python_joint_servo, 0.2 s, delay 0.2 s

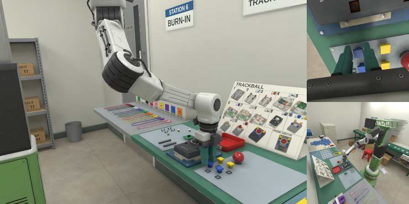R joints 110 64 -126 108 51 -69 104, 563 -330 27, 0 0 -100, 100 1 0, 27. Torso joints 578. Base. Camera 15 -918 440, 47 86 -22, 87 -49 -5
arm.servo_j([1.918, 1.109, -2.191, 1.889, 0.894, -1.205, 1.809])
arm.gripper.move(0.027)
torso.move(0.578)
base.move(0.000, 0.000, 0.000)

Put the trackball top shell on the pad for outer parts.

arm.servo_j([1.930, 1.160, -2.168, 2.037, 0.911, -1.284, 1.893])
arm.gripper.move(0.018)
